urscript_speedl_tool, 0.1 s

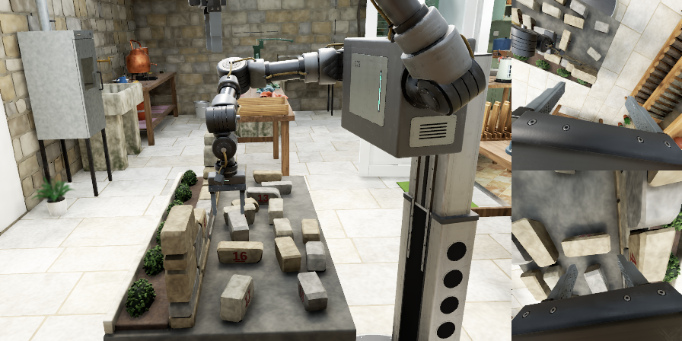R -100 530 1198, 0 100 2, -100 0 -6, 73. L -88 31 918, 0 100 0, 19 0 -98, 110. Base. Camera 702, -1 32 95, 100 3 0

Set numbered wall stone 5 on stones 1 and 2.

speedl(in_tool([0.066, -0.261, 0.120, 0.01, 0.03, -0.15]), a=5) # right
rq_move(86) # right
speedl(in_tool([0.000, 0.000, 0.000, 0.00, 0.00, 0.00]), a=5) # left
rq_move(0) # left
set_base([0.000, 0.000, 0.00])
